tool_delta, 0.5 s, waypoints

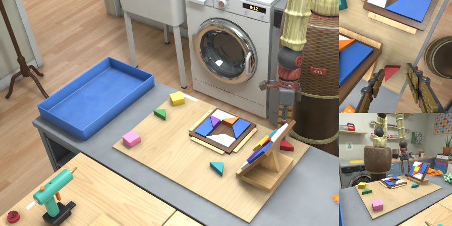R 286 1125 1189, -6 98 -17, 26 18 95, 55. Camera 1194, -7 64 76, 99 10 0

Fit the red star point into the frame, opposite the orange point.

R493495503501499501500
